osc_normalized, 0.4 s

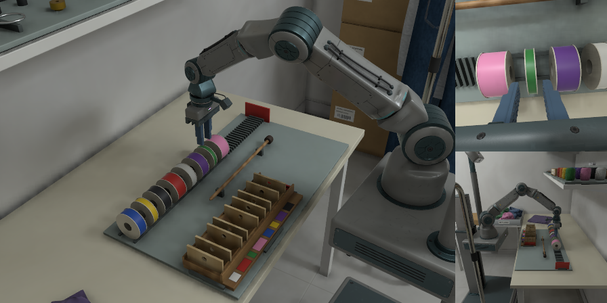R 645 108 125, 0 0 -100, -10 99 0, 29. Base. Camera -146 1001 897, 51 -65 -57, -79 -61 -2

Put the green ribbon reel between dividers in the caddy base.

[0.001, 0.004, -0.089, 0.000, 0.000, 0.000, 0.47, 0.000, 0.000, 0.000]
